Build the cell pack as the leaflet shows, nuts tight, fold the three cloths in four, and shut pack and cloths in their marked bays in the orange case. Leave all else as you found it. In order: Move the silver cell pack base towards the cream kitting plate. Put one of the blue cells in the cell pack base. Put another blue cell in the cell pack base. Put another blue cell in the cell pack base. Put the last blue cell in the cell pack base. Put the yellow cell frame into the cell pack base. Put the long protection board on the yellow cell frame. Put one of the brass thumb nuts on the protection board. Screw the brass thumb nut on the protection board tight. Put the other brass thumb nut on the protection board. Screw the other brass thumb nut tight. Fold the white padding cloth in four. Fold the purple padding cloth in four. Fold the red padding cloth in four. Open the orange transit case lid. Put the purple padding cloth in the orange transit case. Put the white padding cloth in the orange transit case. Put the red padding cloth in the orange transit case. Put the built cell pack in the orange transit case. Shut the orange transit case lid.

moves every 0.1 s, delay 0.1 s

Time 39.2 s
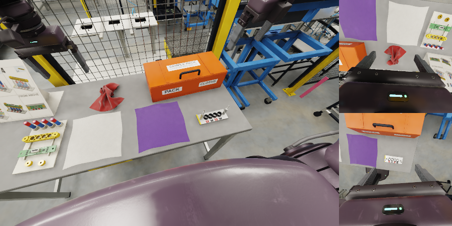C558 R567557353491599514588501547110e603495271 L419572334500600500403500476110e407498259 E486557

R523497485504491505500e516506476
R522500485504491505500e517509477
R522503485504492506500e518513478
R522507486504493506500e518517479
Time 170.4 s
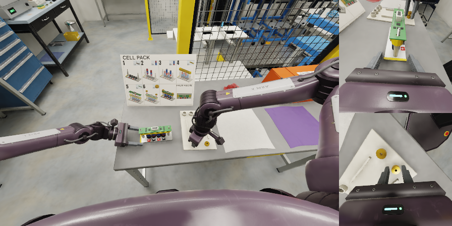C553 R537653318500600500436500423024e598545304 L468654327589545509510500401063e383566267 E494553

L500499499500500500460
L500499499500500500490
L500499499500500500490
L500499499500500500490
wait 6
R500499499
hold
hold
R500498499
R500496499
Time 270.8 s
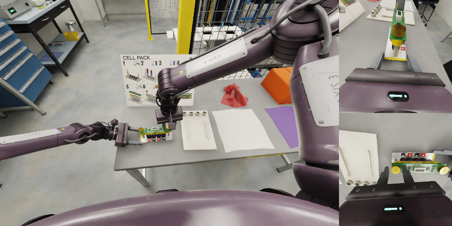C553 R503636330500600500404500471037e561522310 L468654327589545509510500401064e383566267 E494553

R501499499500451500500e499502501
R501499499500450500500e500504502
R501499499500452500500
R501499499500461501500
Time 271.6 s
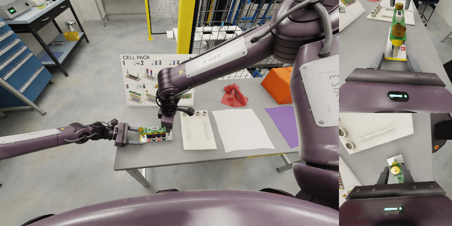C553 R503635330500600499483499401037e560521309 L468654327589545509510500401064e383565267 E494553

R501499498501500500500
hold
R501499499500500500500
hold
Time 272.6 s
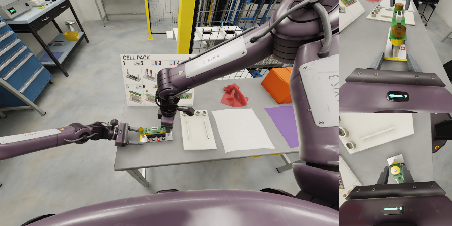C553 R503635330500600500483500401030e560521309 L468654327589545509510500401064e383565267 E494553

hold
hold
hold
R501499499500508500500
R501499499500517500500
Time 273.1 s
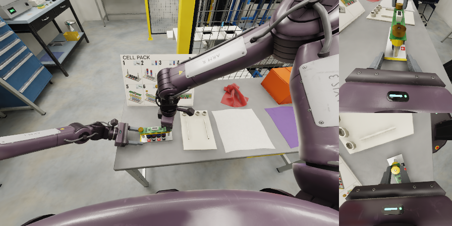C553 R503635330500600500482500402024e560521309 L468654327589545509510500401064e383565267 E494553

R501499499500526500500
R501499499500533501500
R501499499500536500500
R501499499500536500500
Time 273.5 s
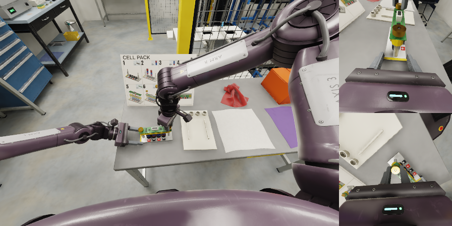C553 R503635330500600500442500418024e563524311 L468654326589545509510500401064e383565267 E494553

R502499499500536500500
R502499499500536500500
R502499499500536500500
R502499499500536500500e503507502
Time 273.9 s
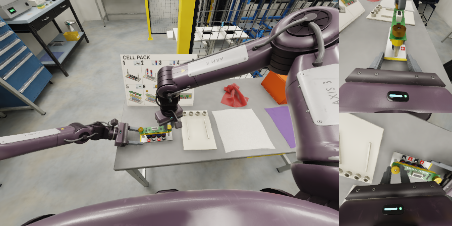C553 R503635330500600500408500461024e566529312 L468654326589546509510500401064e383565267 E494553

R502499499500536500500
R502499499500536500500
R502499499500536500500
R502499499500536500500
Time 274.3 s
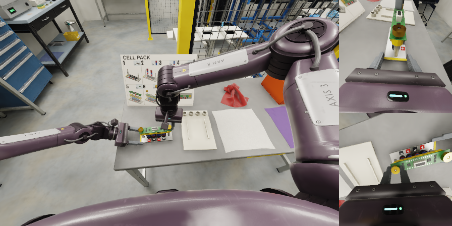C553 R503636330500600500401500515024e568533313 L468654326589546509510500401064e383565267 E494553

R502499499500536500500
R502499499500536500500
R502499499500537500500e501506501
R502499499500537500500
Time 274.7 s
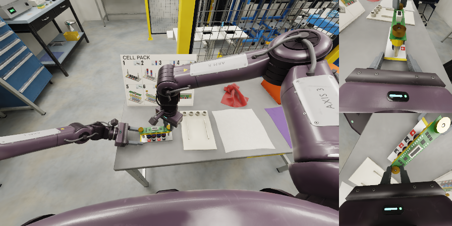C553 R503636330500600500424500565024e570538314 L468654326589546509510500401064e383565267 E494553

R502499499500536500500e499503501
R502499499500535500500e497498500
R502499498500529499500
R502499498500521499500
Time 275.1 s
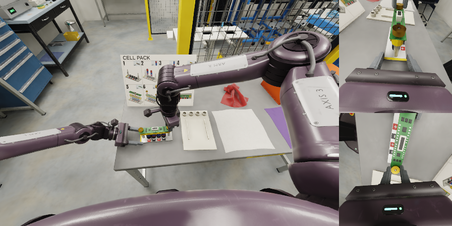C553 R503636330500600500467500595024e570538314 L468654327589545509510500400064e383565267 E494553

R501499499500512500500
hold
hold
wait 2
R501499499500505500500
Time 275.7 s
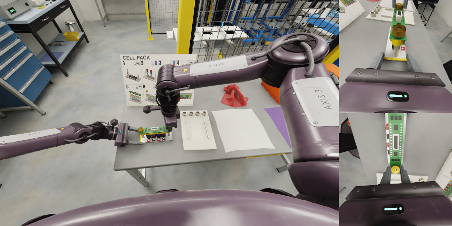C553 R503636330500600500481500598024e570539314 L468654327589545509510500400064e383565267 E494553

R501499499500511500500e499499500
R501499499500516500500e497493499
R501499499500520500500
R501499499500522500500e499502501
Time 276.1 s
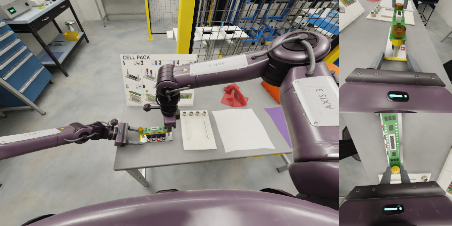C553 R503635330500600500496500600024e569538314 L468653326589545509510500400064e383565267 E494553

R501499499500522500500
R501499499501522500500
R501499499501521500500e499499500
R501499499500517501500e497493499
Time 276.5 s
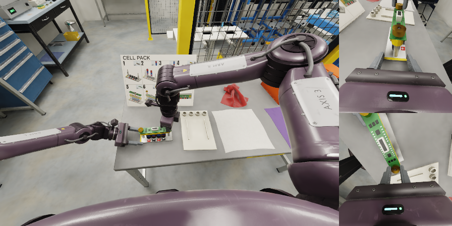C553 R503636329500600500532500595025e569539314 L468654327589545509510500400064e383566268 E494553

R501499499500513500500
R501499499500507500500
hold
hold
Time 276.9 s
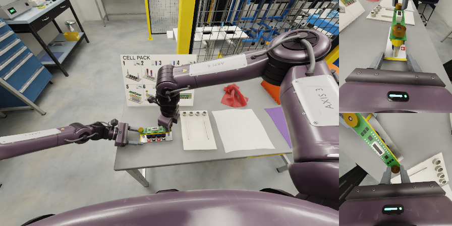C553 R503636329500600500546500589024e569538314 L468654327589545509510500400064e383566267 E494553

R501499499500500500512 L501499499500500500518
hold
hold
hold
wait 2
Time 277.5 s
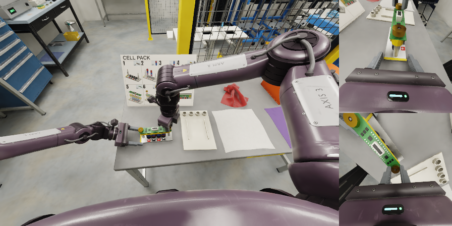C553 R503636330500600500546500589031e569538314 L468654327589545509510500400078e383566268 E494553

hold
hold
R502497499 L499497499
R502493499 L496495499
R501487499 L492493498
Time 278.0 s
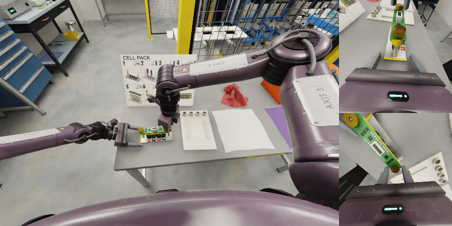C553 R503635330500600500546500589036e569538314 L467653326589545509510500400082e383565267 E494553

R501482499 L489491497
R503479500500499500500e503485496 L486488497
R507478502500498500500e504480494 L485487497500499500500
R512481505500496500500 L487487497497498501500
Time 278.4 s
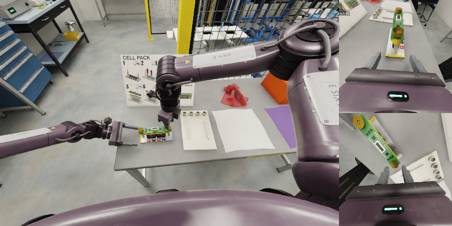C553 R504627330500600500545500589036e571533313 L462649326589545509510500401082e380562264 E494553

R516485508500493500500 L489486498494497502497
R520488510500492500500 L492486500492495503500
R521490511500491500500 L494486501489493503500
R522490511500491500500 L495486502487492504500
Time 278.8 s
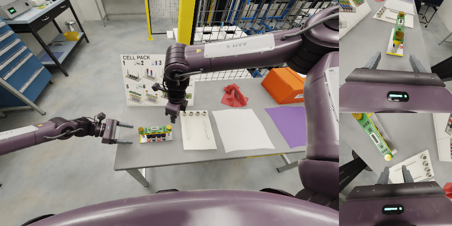C553 R512620335500600500534500594036e577527309 L456643326586550510519488403082e377558258 E494553

R522489511500491500500 L495486502486492504500
R522489512500490500500 L496486501486492504497
R522490512500490500500e510491493 L496486501486492504495
R522490511501491500500 L495486502486491504500
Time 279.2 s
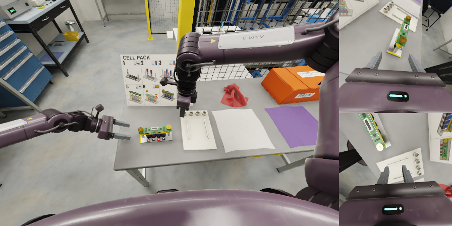C553 R521616340500600500519500598036e583524306 L454637327582557509532469410074e376554256 E494553

R522490511501491500500 L496487502487491504500
R522490511500491500500 L496487501487491504500
R522490511500491500500 L496487502487490505497
R521489511500491500500 L497488502488489505500
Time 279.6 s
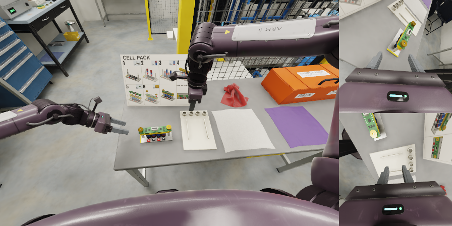C553 R529612345500600500507500600036e587522304 L452632328577563509545456422071e376552255 E494553

R522490511500491500500 L497488502488489504500
R520491510500492500500 L496488502488490504500
R516492508500493500500 L496488502488490504496
R512495505500495500500 L496488501488489504500e502491505
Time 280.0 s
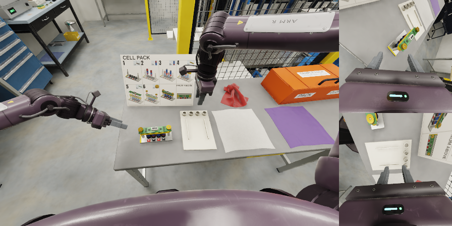C553 R538608350500600500494500600036e591520301 L450627329571570509560446440067e375550254 E494553

R507496503500497500500 L496488501488489505500
L497489502489489505500
R502499499 L497490502489488504496
L497490502489488504500
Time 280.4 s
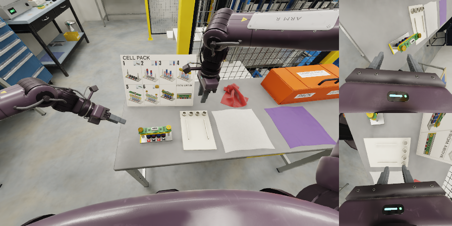C553 R540607352499600500490500599036e592520300 L448622330565576508572442462063e376547255 E494553

L497490502490488505500
L497490502490487505500
L497491501490487504497
L497491502490487504500
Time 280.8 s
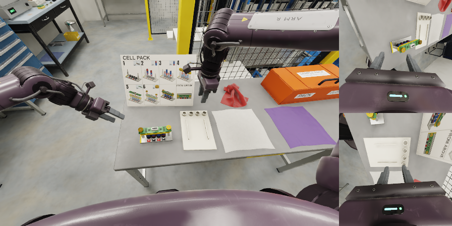C553 R540607352500600500490500599036e592520300 L446618332558581507581443487060e377545257 E494553

L498491502491487505500
L498492501491487505500
L498492501491487505496
L498493502492487505500
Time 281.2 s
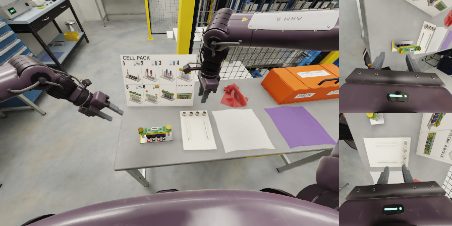C553 R540607351500600500490500599036e592520300 L444615333551586506585449512056e378543259 E494553

L498494502492486505500
L498494502492486505500
L498494502493486505497
L499494501493486505500e507491510
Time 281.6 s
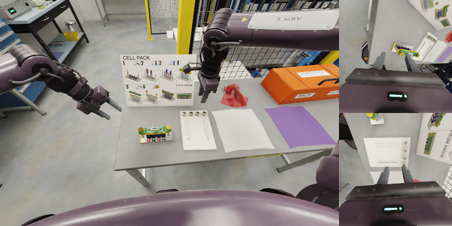C553 R540607351500600500490500599036e592520300 L443612334542591506582459539053e380541263 E494553

L499494501492486504500
L499494502493485504500
L499495502494485505496
L499496502494485505500
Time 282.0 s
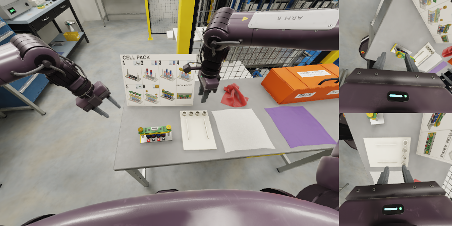C553 R540606351500600500490500599036e592519300 L442609336535594504573470561049e382538267 E494553

L499497502495485505500
L499497502495485505500e509491511
L499497501495485505496e510486510
L500496502495485505500e511485510
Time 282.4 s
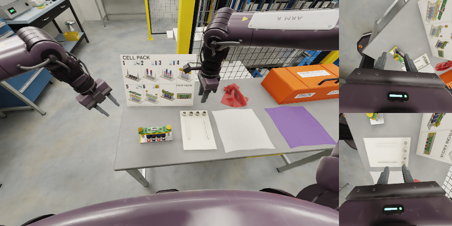C553 R540607351500600500490500599036e592520300 L442609337528596504561479577045e384536269 E494553

L500497501495485505500e513484511
L499497501496485506500
L499497502496485506497e512487510
L499498502497484505500
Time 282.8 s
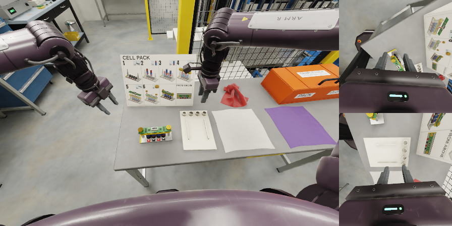C553 R540607351500600500490500599036e592520300 L441608338519598503542490590042e388529272 E494553

L500498502498484505500
L500498502498485505500e513491510
L500498502498484506496e515487510
L500498501498484506500
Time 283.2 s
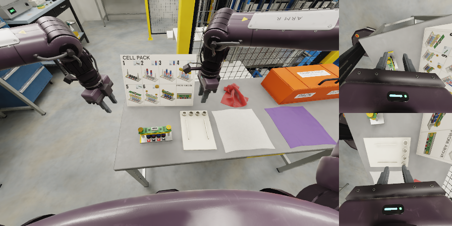C553 R540607351500600500490500599036e592520300 L441607339511599502519496598038e393525275 E494553

L500499501498485505500e514491510
L499499501498486504500
L499498501498488504500
L500499500499492503500e511496508
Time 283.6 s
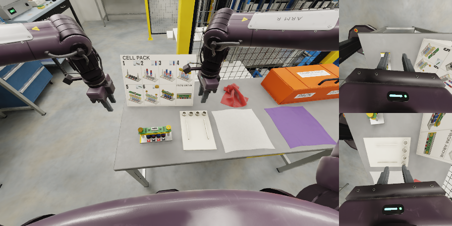C553 R540607351500600500490500599036e592520300 L440607340503600501497499600038e397521279 E494553

L500499500500495502497
L500499499500497501497
L500499499500499500497
L500499499500500500497
